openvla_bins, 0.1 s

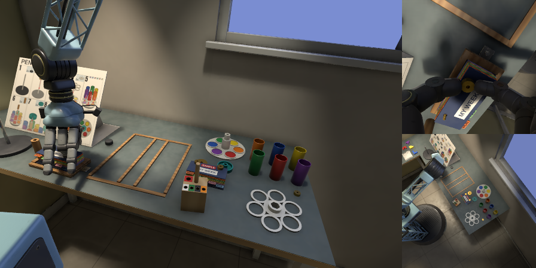R -425 59 684, -7 91 41, 22 41 -88, 17, tips 0 -23 158, 30 117 163, 0 18 160, -30 114 166. Camera 1268, 9 -87 -48

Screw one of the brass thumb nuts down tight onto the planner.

128 128 128 124 162 148 4 128 128 128 128 128 128 128 128 128 128 127 129
